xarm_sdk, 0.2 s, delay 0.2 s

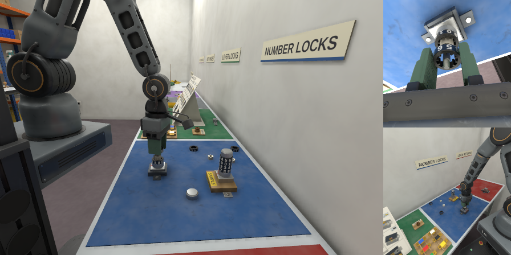R 121 -303 87, 0 1 -100, -100 -1 0, 34. Base. Camera -374 -503 338, 93 18 -32, 20 -98 5
arm.set_servo_cartesian([121.2, -302.7, 87.0, 179.9, 0.5, -89.5])
arm.set_gripper_position(309)
base.move(0.0, 0.0, 0.0)

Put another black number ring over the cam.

arm.set_servo_cartesian([121.2, -302.9, 69.4, 179.9, 0.4, -89.5])
arm.set_gripper_position(0)
